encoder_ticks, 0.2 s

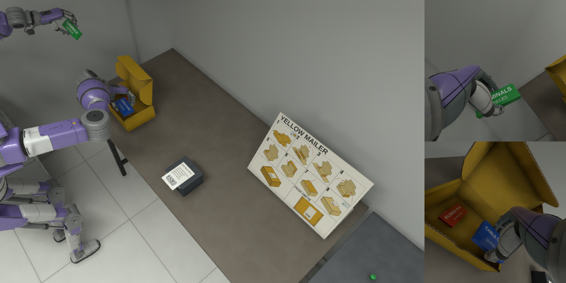R joints 107 20 -94 96 42 -89 76, 563 -35 905, -1 -24 -97, 100 -3 0, 50, tips 15 10 125, 21 75 125, 4 75 125, -13 71 121. L joints 71 81 -30 120 54 -49 40, 557 333 1122, 50 -4 -87, -86 7 -50, 35, tips 15 -20 124, 21 -70 126, 4 -70 125, -13 -70 122. Torso joints 422. Base. Camera 214 -1077 2026, 38 45 -81, 76 -65 0
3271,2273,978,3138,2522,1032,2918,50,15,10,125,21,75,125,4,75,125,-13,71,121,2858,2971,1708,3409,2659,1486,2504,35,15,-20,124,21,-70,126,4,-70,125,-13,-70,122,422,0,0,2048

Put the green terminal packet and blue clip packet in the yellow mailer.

3254,2262,971,3093,2506,1064,2906,35,15,23,124,21,66,124,4,71,124,-13,71,121,2859,2970,1708,3408,2659,1485,2503,21,15,-32,122,21,-64,124,4,-67,124,-13,-69,121,422,0,0,2048
